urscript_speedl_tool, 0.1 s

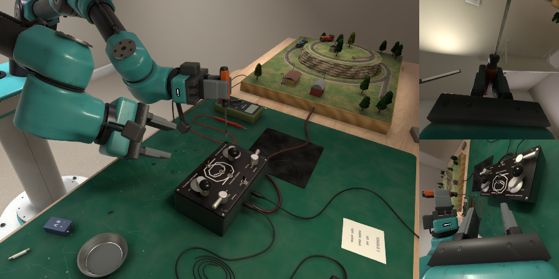R -73 316 419, 81 50 30, -13 66 -74, 44. L 42 267 548, 95 -11 -30, 31 9 95, 17. Camera 465, 3 60 80, 100 -4 0

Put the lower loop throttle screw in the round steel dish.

speedl(in_tool([0.000, 0.000, 0.000, 0.00, 0.00, 0.00]), a=5) # right
rq_move(135) # right
speedl(in_tool([-0.007, -0.004, 0.000, 1.05, 0.00, 0.10]), a=5) # left
rq_move(255) # left
